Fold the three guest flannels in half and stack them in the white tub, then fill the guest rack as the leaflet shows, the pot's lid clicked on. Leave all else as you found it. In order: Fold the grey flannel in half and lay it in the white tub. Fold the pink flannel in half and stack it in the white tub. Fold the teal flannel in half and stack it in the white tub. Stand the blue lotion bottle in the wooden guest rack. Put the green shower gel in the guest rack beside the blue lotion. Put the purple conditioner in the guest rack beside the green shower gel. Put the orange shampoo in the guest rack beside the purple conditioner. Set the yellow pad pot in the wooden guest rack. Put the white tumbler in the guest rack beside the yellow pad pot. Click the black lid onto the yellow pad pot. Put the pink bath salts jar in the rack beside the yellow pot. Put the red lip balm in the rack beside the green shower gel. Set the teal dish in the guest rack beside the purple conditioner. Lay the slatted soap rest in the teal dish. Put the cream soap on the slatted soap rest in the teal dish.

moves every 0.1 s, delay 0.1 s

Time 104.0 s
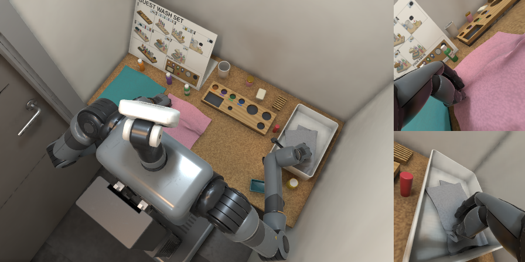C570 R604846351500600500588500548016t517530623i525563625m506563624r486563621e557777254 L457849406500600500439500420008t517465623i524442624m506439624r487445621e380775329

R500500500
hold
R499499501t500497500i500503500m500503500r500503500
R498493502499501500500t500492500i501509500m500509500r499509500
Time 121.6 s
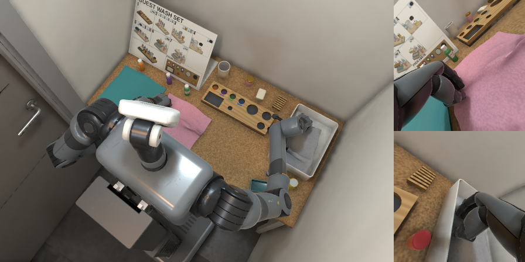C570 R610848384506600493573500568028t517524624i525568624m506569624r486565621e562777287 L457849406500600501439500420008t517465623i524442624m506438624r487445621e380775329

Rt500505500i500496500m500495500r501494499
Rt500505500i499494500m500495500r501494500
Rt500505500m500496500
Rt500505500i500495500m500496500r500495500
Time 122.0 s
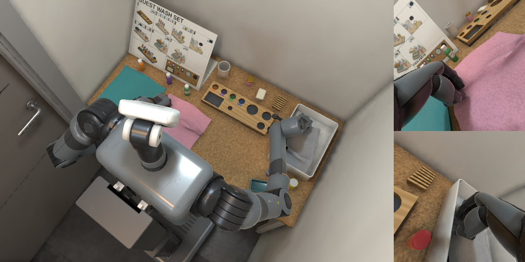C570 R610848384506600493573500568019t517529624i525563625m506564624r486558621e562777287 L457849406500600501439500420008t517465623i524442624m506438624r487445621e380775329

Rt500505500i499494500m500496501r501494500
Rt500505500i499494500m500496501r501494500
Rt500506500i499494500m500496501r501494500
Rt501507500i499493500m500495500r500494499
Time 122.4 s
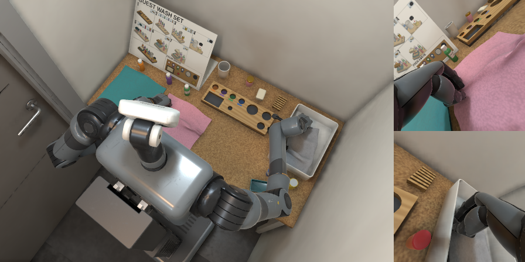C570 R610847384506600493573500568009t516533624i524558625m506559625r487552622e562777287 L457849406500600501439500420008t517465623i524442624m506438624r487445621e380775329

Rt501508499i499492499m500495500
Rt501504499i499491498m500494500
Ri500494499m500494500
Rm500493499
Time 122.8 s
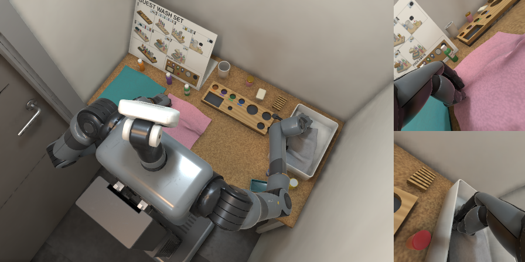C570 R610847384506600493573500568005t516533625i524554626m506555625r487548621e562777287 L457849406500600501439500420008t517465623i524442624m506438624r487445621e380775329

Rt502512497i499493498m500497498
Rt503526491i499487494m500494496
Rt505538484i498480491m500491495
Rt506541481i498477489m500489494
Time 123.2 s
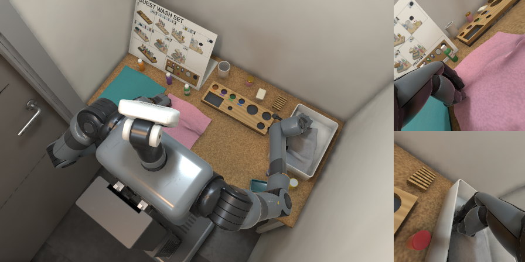C570 R610847384506600493573500568004t515532625i524552625m506553625r487548621e562777287 L457849406500600501439500420008t517465623i524442624m506438624r487445621e380775329

hold
hold
hold
R501500499500501500500
R502498499
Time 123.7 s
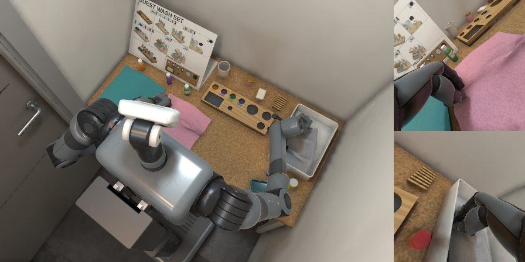C570 R610847384506600493573500568002t515534624i524552625m506553625r487548621e562777287 L457849406500600501439501420008t517465623i525442624m506438624r487445621e380775329

R503494499501502501500
R504491499501503501500
R504489498501503501500
R505488499501503501500
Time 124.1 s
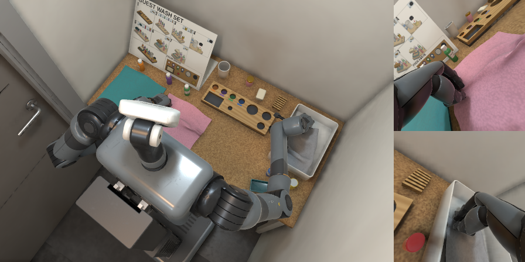C570 R611844384505600494576500565002t515535624i524552625m506554625r487548621e562776286 L457849406500600500439500420008t517465623i524442624m506438624r487445621e380775329

R507490498502505501500
R509492498502507501500
R510493498501508501500
R511494498501508501500
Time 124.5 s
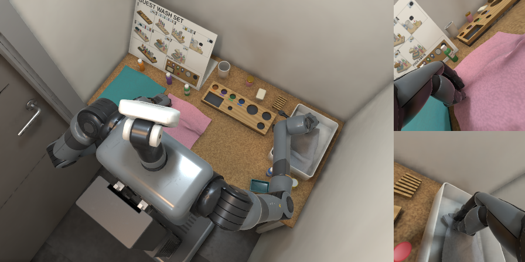C570 R615840383503600497582500558002t515535624i524552625m506555626r487548621e563776286 L457849406500600501439500420008t517465623i524442624m506438624r487445621e380775329

R512495498501509501500
R512495498501509501500
R511496498501508501500
R509497498501507500500
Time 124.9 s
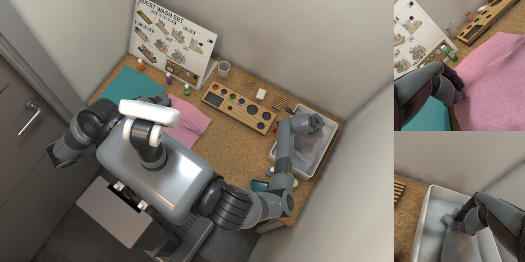C570 R619838382501600498588500548002t515535624i524552625m506555626r487548621e563775287 L457849406500600501439500420008t517465623i524442624m506438624r487445621e380775329

R507498498501505500500
R505498499501503500500
hold
hold
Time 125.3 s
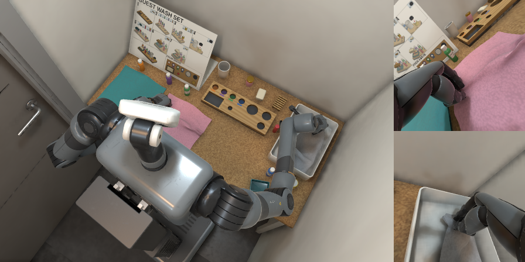C570 R622837381500600500591500542001t515535624i524552625m506555626r487548621e563775288 L457849406500600501439500420008t517465623i524442624m506438624r487445621e380775329

hold
R498494499500501499500 L499497499t499504500i500497501m500500501r500498500
R496488498501502498500 L499490499t499510501i501490502m500494501r499490501
R495483496501502496500 L501482498500501500500t500516501i502484501m500487500r498483501
R494479495502502495500 L504476496500503500500t500515500i502484500m500486499r498481500
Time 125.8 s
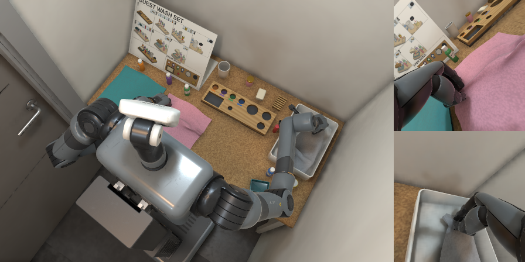C570 R621834381502600501592497540001t514535624i524552625m506555626r487548621e563776286 L457846406500600500439500420019t517471624i525436625m506435625r486439621e378773329

R494479495502502495500e502501486 L510476492500507500500m500490499
R494481496502502495500 L516480488500510500500r499493499
R494484496501501496500 L520483485500511500500
R494486496501501496500 L522486483499513500500
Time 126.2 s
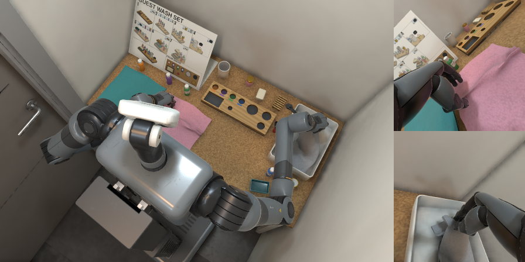C570 R619825379510599504592489537001t514536624i524552625m506555626r487547621e563777280 L462837401500600501431500428044t517483623i526423625m506423624r485423621e375771333

R495486496502501496500 L522487482499514500500
R495486496502501496500 L522487483500514499500
R496487497501501496500 L520489485500512499500
R496490497501501497500 L517490487500510500500
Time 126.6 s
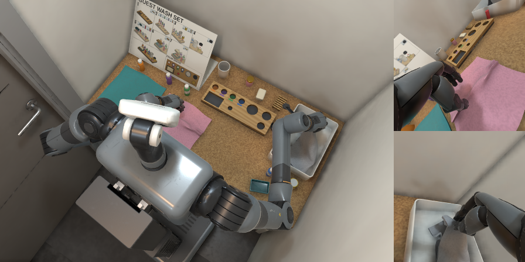C570 R617819377516598506592482536001t514536624i524552625m506555626r487547621e563777277 L472831394500600501418500443045t517484623i526423625m506423624r485423621e374770340

R497493498501501498500 L512493490499507500500
R498495499 L508495494499505500500
R499497499500500499500 L504498497
hold
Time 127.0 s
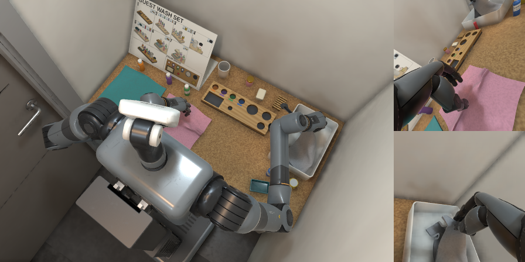C570 R616816376519598507592480535001t514536624i524552625m506555626r487547621e562778276 L477828390500600500413500452045t517484623i526423625m506423624r485423621e374770343

hold
hold
L500499500
R500495501e501493500 L500494500e498492502
R500486500e501484500 L500486500e498483502
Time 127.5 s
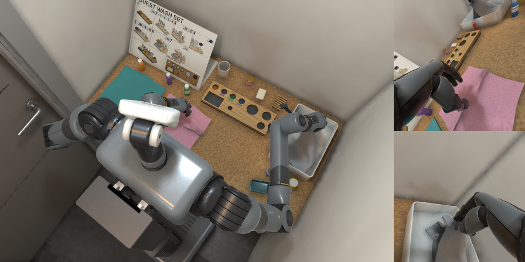C570 R616816376520598507591479535001t514536624i524552625m506555626r487547621e562777276 L477828390500600500413500451045t517484623i526423625m506423624r485423621e374769344

R500478500e501478500 L500479500e499478501
R500475500e501478500 L499476500e499477500
R500475500e501479500 L499475500e499478500
R500478500e500480500 L500479500e500479500
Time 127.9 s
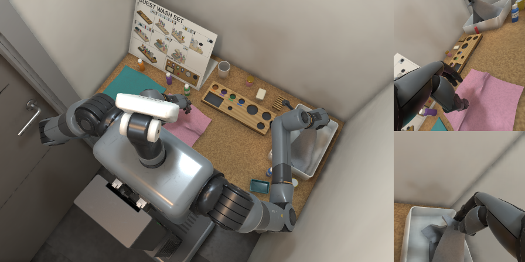C570 R616806376520598507591479535001t514536624i524552625m506555626r487547621e563767276 L477819390500600500413500451045t517484623i526423625m506423624r485423621e373760344

R500485500e499481500 L501485500e501481499
hold
hold
hold
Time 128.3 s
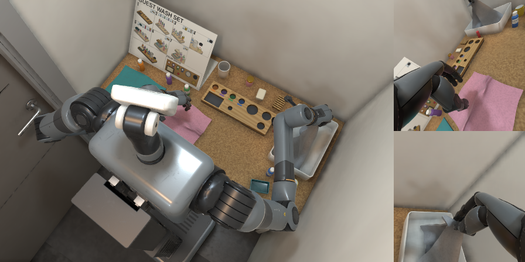C570 R616801376520598507591479535001t514536624i524552625m506555626r487547621e562762276 L477813390500600500413500451045t517484623i526423625m506423624r485423621e374755344

hold
hold
hold
hold
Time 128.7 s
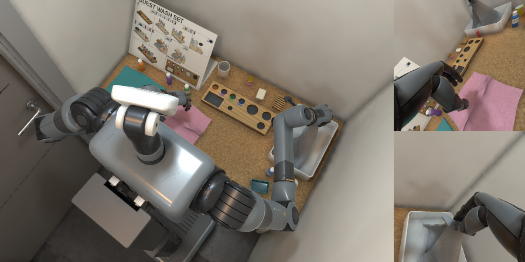C570 R616801376520598507591479535001t514536624i524552625m506555626r487547621e563762276 L477814390500600500413500451045t517484623i526423625m506423624r485423621e374755344

R499495499501500499500
R497490498501500498500
R496484496502500496500
R495480495502499494500
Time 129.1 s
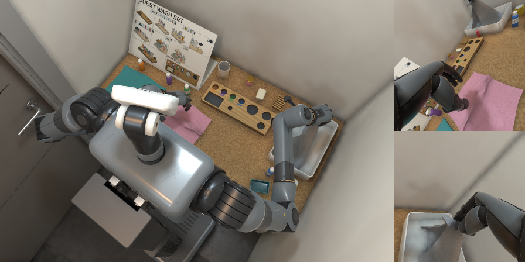C570 R615799376521597508591477535001t514536624i524552625m506556626r487547621e562762275 L477814390500600500413500451045t517484623i526423625m506423624r485423621e374755344

R494477495502499493500
R493474495503499493500
R493474495503499493500
R493474495503499492500e503497490
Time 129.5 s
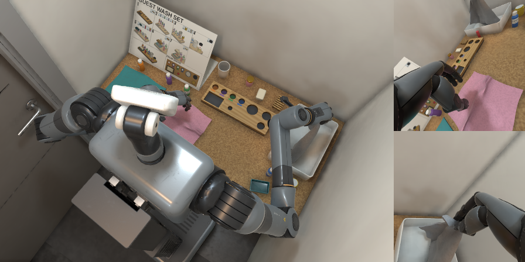C570 R612787374532594513587466535001t514536624i524552625m506556626r487547621e562762269 L477814390500600500413500451045t517484623i526423625m506423624r485423621e374755344

R493474495503499492500e503496490
R493474495503499493500e502497491
R493473495503499493500e501497492
R493474495503499492500e501497492
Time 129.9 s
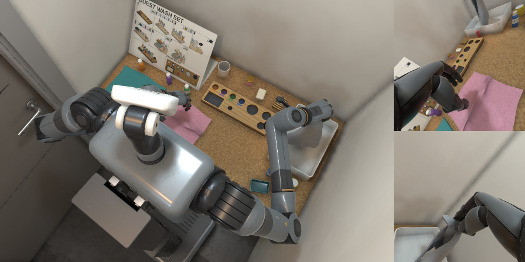C570 R610776372542589518582455534001t514536624i524552626m506556626r487547621e563761265 L477814390500600500413500451045t517484623i526423625m506423624r485423621e374755344

R493474495503500492500e502497493
R492474495503499493500
R492475495503499493500
R491477495503499493500
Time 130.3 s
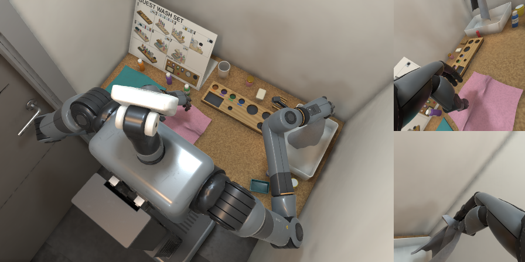C570 R607764370551583522576444533001t514537624i524552626m506556626r487547621e564760262 L477814390500600500413500451045t517484623i526423625m506423624r485423621e374755344

R488480496502498494500
R485483497502497496500
R482488499502497497500
R478492500501496498500e500500497
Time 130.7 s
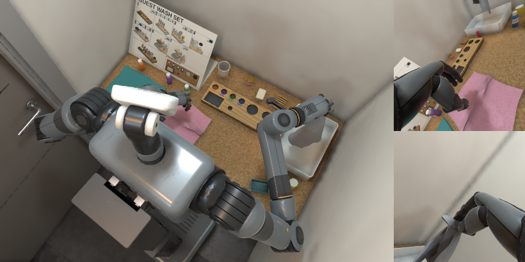C570 R601756368557578527570437533001t515537624i524553626m506556626r487547621e563760260 L477814390500600500413500451045t517484623i526423625m506423624r485423621e374755344

R475495501500495499500e499500497
R474497501500495499500e497502498
R473498501500495500500e496503499
R473499501500495500500e496503499
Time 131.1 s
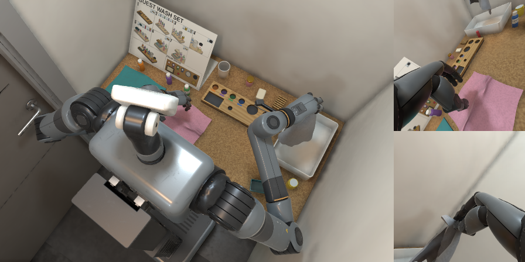C570 R592754369556577531567436537001t515537624i524553626m506556626r487547621e563760259 L477814390500600500413500451045t517484623i526423625m506423624r485423621e374755344

R473499502500495500500e496503500
R473500502500495500500e496504501
R473501503500495500500e495504502
R473502504500495500500e495504503
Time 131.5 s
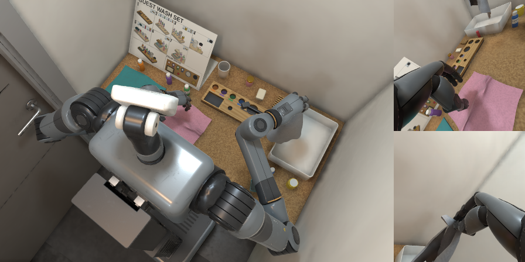C570 R578754369554576536564435542001t515537624i524553626m506556626r487547621e560762259 L477814390500600500413500451045t517484623i526423625m506423624r485423621e374755344

R473503505500495501500e495505504
R473504505500495501500e495505505
R473504505500495500500
R473504505500495500500
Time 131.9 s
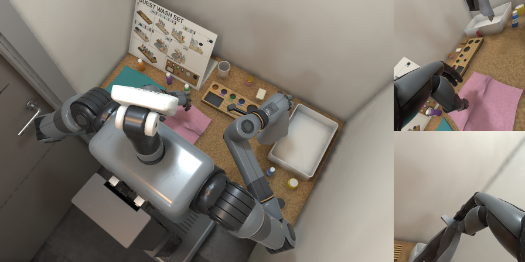C570 R568755371551577539561436546001t515537624i524553626m506556626r487547621e558763261 L477814390500600500413500451045t517484623i526423625m506423624r485423621e374755344

R473505505500495500500
R474505505500495500500
R477504504500495500500
R481503503500496500500
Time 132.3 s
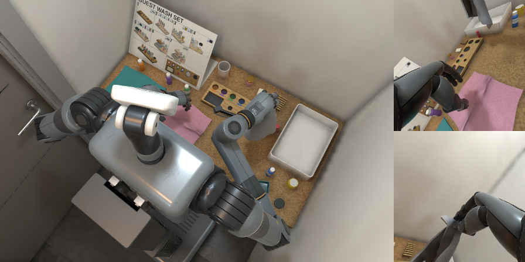C570 R556757374549576543558435550001t515537624i524553626m506556626r487547621e555766263 L477814390500600500413500451045t517484623i526423625m506423624r485423621e374755344

R486502502e499502505
R491502502500498501500
R496501501
hold
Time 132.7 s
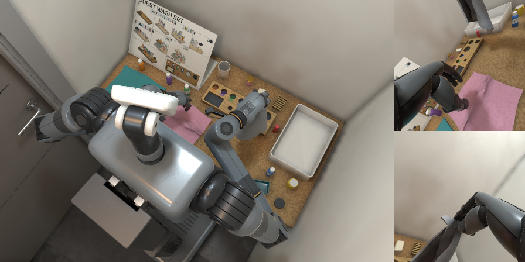C570 R549758375546577545556436553001t515537624i524553626m506556626r487547621e554767265 L477814390500600500413500451045t517484623i526423625m506423624r485423621e374755344

hold
hold
hold
hold
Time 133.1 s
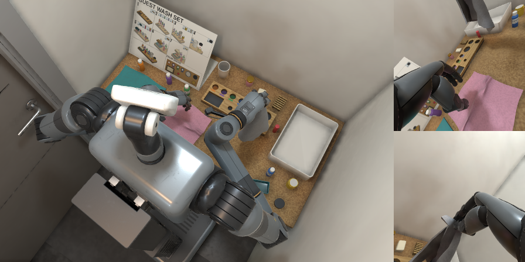C570 R549758375546577545556436553001t515537624i524553626m506556626r487547621e554767265 L477814390500600500413500451045t517484623i526423625m506423624r485423621e374755344

hold
hold
hold
hold
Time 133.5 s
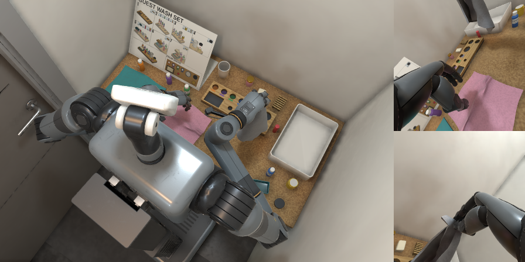C570 R549758375546577545556436553001t515537624i524553626m506556626r487547621e554767265 L477814390500600500413500451045t517484623i526423625m506423624r485423621e374755344

hold
hold
hold
hold
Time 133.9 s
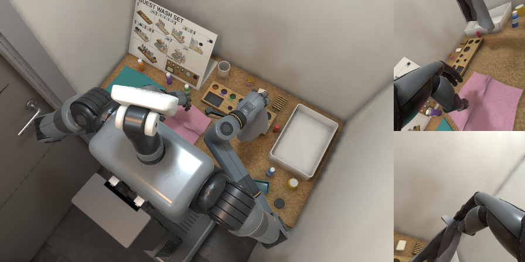C570 R549758375546577545556436553001t515537624i524553626m506556626r487547621e554767265 L477814390500600500413500451045t517484623i526423625m506423624r485423621e374755344

hold
hold
hold
hold
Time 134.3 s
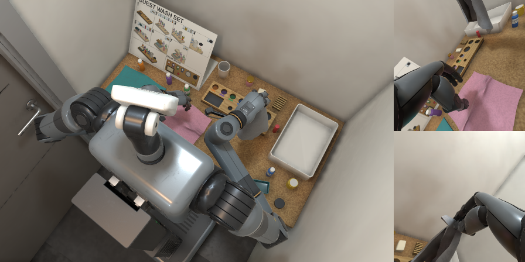C570 R549758375546577545556436553001t515537624i524553626m506556626r487547621e554767265 L477814390500600500413500451045t517484623i526423625m506423624r485423621e374755344

hold
hold
hold
hold
